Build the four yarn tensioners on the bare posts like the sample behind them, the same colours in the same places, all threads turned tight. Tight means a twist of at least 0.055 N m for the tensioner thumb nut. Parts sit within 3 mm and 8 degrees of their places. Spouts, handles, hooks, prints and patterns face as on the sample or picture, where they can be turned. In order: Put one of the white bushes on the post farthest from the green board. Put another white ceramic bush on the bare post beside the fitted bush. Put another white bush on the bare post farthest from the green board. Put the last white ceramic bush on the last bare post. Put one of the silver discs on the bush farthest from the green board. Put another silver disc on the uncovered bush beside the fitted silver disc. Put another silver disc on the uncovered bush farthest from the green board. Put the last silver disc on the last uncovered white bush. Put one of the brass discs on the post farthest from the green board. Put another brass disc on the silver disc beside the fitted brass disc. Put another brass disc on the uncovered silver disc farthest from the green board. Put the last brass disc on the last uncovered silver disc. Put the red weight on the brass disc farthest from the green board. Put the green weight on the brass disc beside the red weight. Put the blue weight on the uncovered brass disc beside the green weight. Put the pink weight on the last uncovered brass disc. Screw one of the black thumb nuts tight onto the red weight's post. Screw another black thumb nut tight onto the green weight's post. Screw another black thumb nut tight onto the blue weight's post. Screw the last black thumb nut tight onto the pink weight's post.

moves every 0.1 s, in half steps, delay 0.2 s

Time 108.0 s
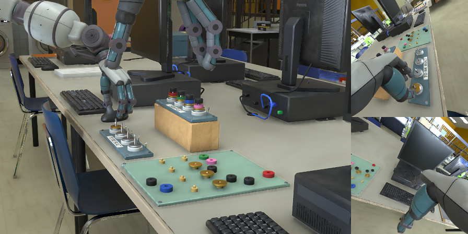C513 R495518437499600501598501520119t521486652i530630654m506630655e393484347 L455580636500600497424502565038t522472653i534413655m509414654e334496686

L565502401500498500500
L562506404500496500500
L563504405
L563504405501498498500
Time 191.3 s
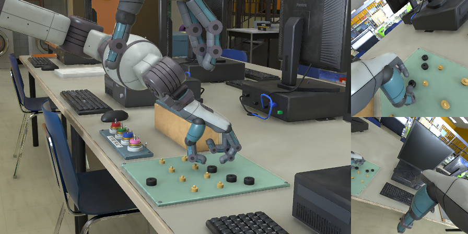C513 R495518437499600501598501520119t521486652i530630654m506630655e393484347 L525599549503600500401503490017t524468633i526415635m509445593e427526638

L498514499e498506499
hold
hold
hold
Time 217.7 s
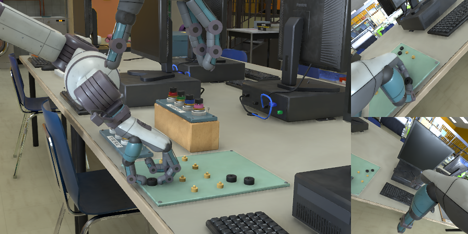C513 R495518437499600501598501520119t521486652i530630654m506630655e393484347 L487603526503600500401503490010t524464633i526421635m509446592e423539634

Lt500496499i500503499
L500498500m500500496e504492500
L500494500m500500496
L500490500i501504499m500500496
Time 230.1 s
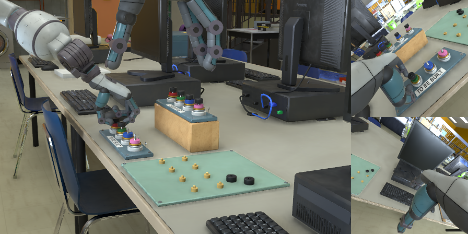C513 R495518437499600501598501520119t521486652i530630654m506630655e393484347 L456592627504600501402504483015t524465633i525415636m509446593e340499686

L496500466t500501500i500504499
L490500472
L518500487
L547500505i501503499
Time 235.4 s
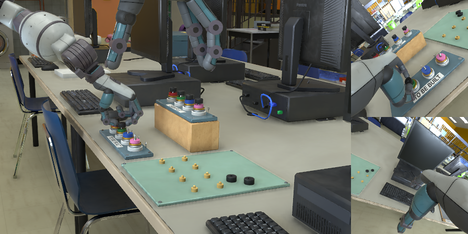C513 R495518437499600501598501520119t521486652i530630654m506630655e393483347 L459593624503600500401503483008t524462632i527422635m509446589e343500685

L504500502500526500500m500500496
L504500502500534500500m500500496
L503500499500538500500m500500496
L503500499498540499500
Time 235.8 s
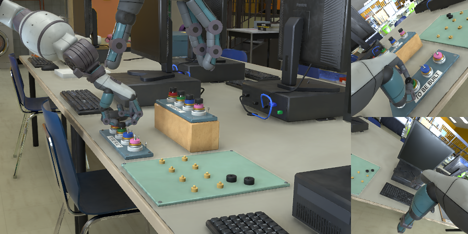C513 R495518437499600501598501520119t521486652i530630654m506630655e393483347 L460593624503600500400503497008t526462633i527422635m509446585e342499686

L503500499497538501500t498491497m500500497
L501500498499534502500
L501500498500524500500t496491497i501509496m500499498
L502500501500512500500
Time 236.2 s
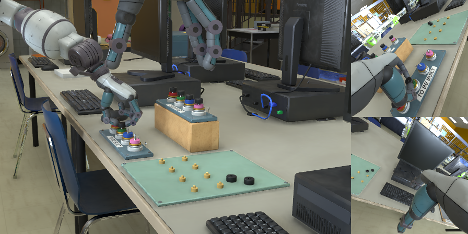C513 R495518437499600501598501520119t521486652i530630654m506630655e393483347 L460592624503600499403503524008t528462633i527422635m509446581e340498686

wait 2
Lt496494497i501507497m500499499
Lt499498499i501502499m500500499
L502498501t500501500i500499500m500501500
L502496501m500501501
L500486500t499501500i500499500
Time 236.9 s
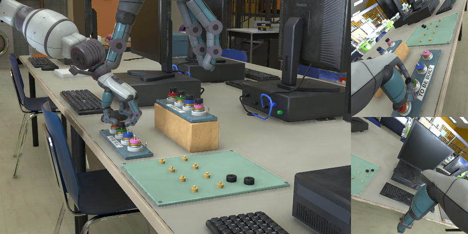C513 R495518437499600501598501520119t521486652i530630654m506630655e393483347 L460592624503600499405503531010t529463633i526422635m509445579e340497686

L500474500
L507460492500498500500t499503500i499497500
L519452478500492500500t498504500i499495500m500500505
L541462450500488500500t497503500m500500507e551508498
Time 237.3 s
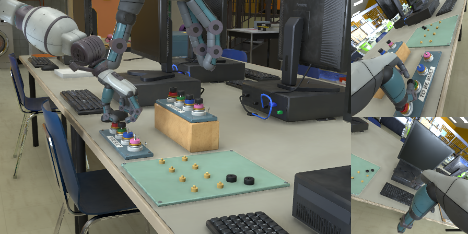C513 R495518437499600501598501520119t521486652i530630654m506630655e393483347 L461587623504600499405504531012t528465633i526420635m509445580e339496686

L564480425500486500500t497502500m500500507e591524492
L575496413500486500500m500500507e613536484
L576504411500484500500m500500506e613540480
L574504410500484500500t499500500m500500505e616542472
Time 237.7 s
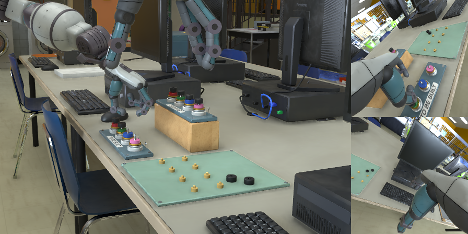C513 R495518437499600501598501520119t521486652i530630654m506630655e393483347 L470582612503600499403504523017t526468633i525416635m509446587e349498685

L572502409500484500500e615542465
L572502409501486498500e615540456
L574504410501486498500e614538450
L574506410501484498500e611538442
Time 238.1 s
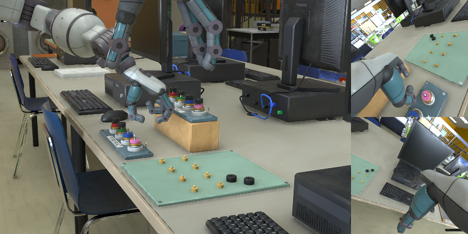C513 R495518437499600500598501520119t521486652i530630654m506630655e393483347 L487583591503600499401503511017t524468633i525416635m509446593e380509677

L574506410501484498500e608536436
L574502410501486498500e605532429
L574504410501486498500e600532425
L574504410501484498500e597528418
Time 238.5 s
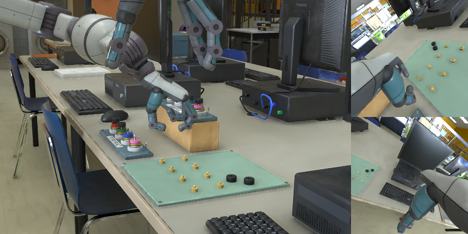C513 R495518437499600500598501520119t521486652i530630654m506630655e393483347 L501584575503600499400503501017t524468633i525416635m509446593e397514668

L573506412501484498500e593524414
L573504412501486498500e588520409
L571506411501486498500e582518404
L572510409501486498500e576518398
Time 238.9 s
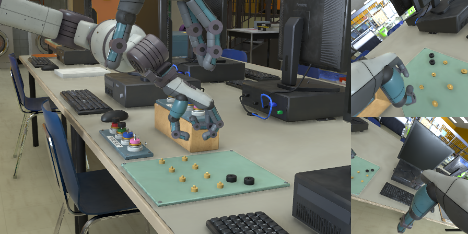C513 R495518437499600500598501520119t521486652i530630654m506630655e393484347 L516584556503600500401503490017t524468633i525416635m509446593e418520651

L569516415501484498500e567520398
L555530432501484498500e551524411
L540540451501486498500e534524430
L523540474501488498500
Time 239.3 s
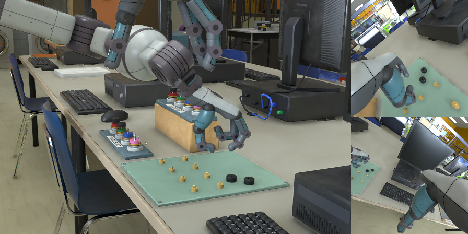C513 R495518437499600500598501520119t521486652i530630654m506630655e393483347 L531587538503600500402503479017t524468633i525416635m509446593e434524630

L510532490499490497500
L503520499499494497500
L500512500
hold
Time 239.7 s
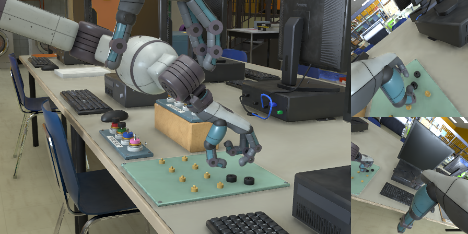C513 R495518437499600501598501520119t521486652i530630654m506630655e393483347 L535594532503600501405503470017t524468633i525416635m509446593e439529618

hold
hold
hold
L499514502
L499528502
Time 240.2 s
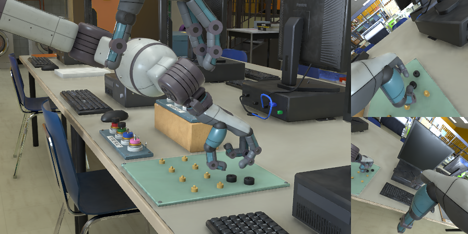C513 R495518437499600501598501520119t521486652i530630654m506630655e393483347 L535595532504600501405504470017t524468633i525416635m509446593e439529618

L499536502
L500530500
L498522499e500504496
L500512500
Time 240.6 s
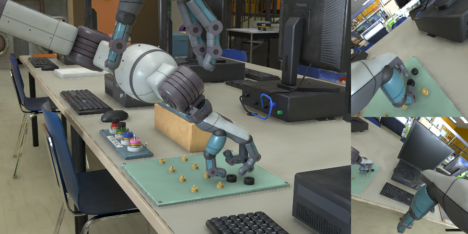C513 R495518437499600501598501520119t521486652i530630654m506630655e393483347 L535601533503600501405504470017t524468633i525416635m509446593e438533617

L502504501
hold
hold
Lt499499500i500502500
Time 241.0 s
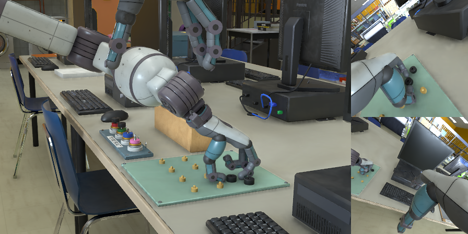C513 R495518437499600501598501520119t521486652i530630654m506630655e393483347 L535603533504600501405504470017t524468633i525416635m509446593e438532617

Lt500495500i501505500
hold
Li501505500
Li500505500
Lt500502500i500501500
Lt500500499i500502499m500500497
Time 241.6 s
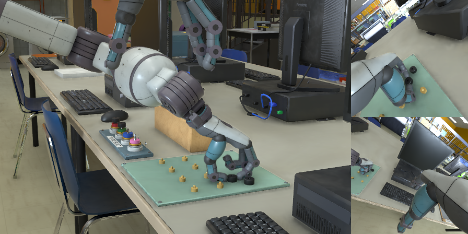C513 R495518437499600501598501520119t521486652i530630654m506630655e393483347 L535603533504600501405504470010t524464633i526421635m509446593e438532617

Lt500499499m500501496
Lt500496499i500504499
L500498500m500500496
L500496500m500500496
L500492500m500500496
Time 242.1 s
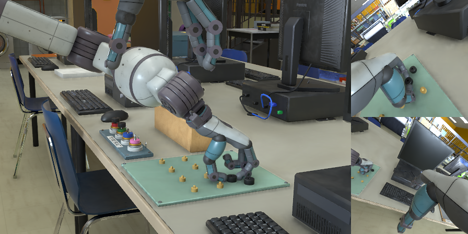C513 R495518437499600501598501520119t521486652i530630654m506630655e393483347 L535603533504600501405504470010t524464632i526422635m509446589e438532617

L500488500t501496499i501504499m500500496
L500482500
L500480500m500500496
L500486500
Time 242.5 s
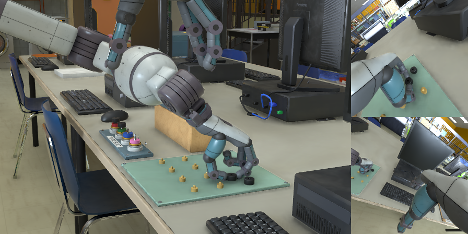C513 R495518437499600501598501520119t521486652i530630654m506630655e393483347 L535601533504600501405504470009t524464633i526422635m509446584e438532617

Lt500496499m500499498
hold
hold
L500488500
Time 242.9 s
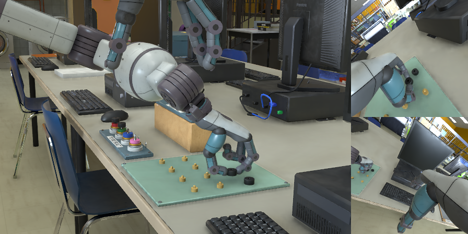C513 R495518437499600501598501520119t521486652i530630654m506630655e393483347 L535598533504600501405504470009t524464633i527423636m509446581e438531618

L499474502
L494454506e503474515
L484444516
L466446538500502500500
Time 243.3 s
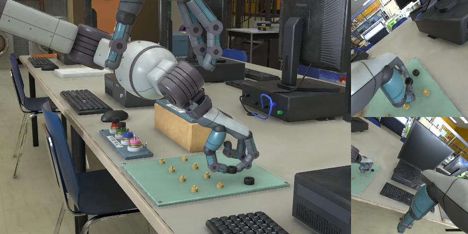C513 R495518437499600501598501520119t521486652i530630654m506630655e393483347 L535596533504600501405504470010t524464633i527423636m509445580e438530618

L444462561501504503500e460482578
L434478576499504502500e448484588
L429490580499504502500e440486590
L426498581499504502500e432490588
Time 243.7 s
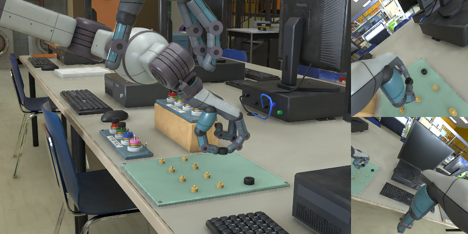C513 R495518437499600501598501520119t521486652i530630654m506630655e393483347 L528586540504600501404504472010t524464633i527423636m509445580e434525629

L426500581e427490583
L427500579502504501500e425488580
L426500581502504501500e421486578
L426500581499504502500e416482575
